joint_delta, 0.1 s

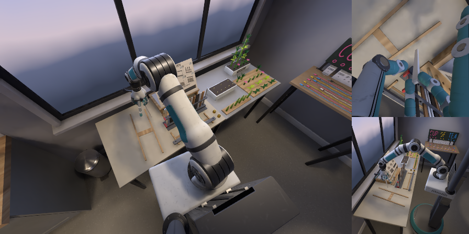R joints -12 51 79 0 50 101, 681 138 256, 0 0 -100, 1 -100 0, 25, tips 0 -20 145, 105 -34 136, 13 17 147, -12 16 147, -108 -35 134. Torso joints 861. Base. Camera 8 159 1015, 50 -23 -83, -41 -91 0

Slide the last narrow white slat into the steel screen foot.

R500500500500500500498t500501500i503499497m498499499r502500500l500500500 B500500500
